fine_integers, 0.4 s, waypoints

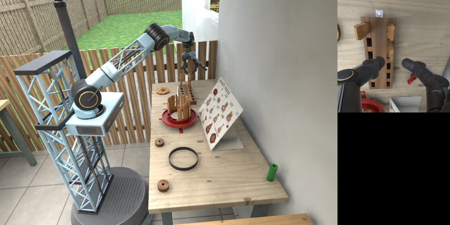R 582 719 184, 8 2 -100, 98 17 8, 32, tips 0 -29 176, 30 125 157, 0 26 178, -30 125 157. Base. Camera 641 -891 829, -14 83 -54, 99 12 -6
58204,71916,18388,19853,23690,955,3161,0,-2886,17619,3034,12476,15686,0,2605,17771,-3034,12453,15673,0,0,0

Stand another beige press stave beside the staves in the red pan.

58124,71901,14960,19854,23693,959,1521,0,-1911,17618,3034,12522,15618,0,1755,17853,-3034,12458,15667,3,-2,-3
